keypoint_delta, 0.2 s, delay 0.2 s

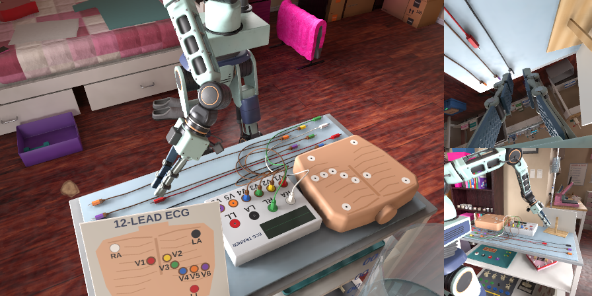R -164 706 596, -52 78 -34, 38 -14 -91, 21. Base. Camera 860, 0 69 72, 100 0 0

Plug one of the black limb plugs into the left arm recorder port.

R438564490459460497464470498 B500500500
